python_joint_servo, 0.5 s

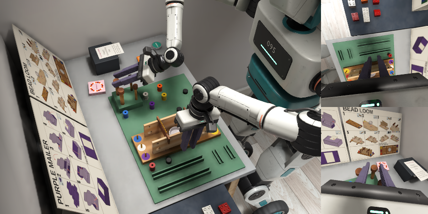R joints 101 39 -126 111 -156 76 -63, 617 -267 125, 81 -31 -49, -36 -93 0, 37. L joints 118 30 -117 105 -78 71 -17, 472 129 157, 15 1 -99, 99 8 15, 22. Torso joints 324. Base. Camera 758 681 1114, -20 -60 -78, -95 32 0
right.servo_j([1.755, 0.680, -2.194, 1.931, -2.722, 1.332, -1.099])
right.gripper.move(0.037)
left.servo_j([2.062, 0.532, -2.038, 1.835, -1.355, 1.236, -0.296])
left.gripper.move(0.022)
torso.move(0.324)
base.move(0.000, 0.000, 0.000)

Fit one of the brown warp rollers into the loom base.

right.servo_j([1.779, 0.689, -2.185, 1.946, -2.700, 1.337, -1.119])
right.gripper.move(0.012)
left.servo_j([2.062, 0.532, -2.038, 1.837, -1.355, 1.236, -0.296])
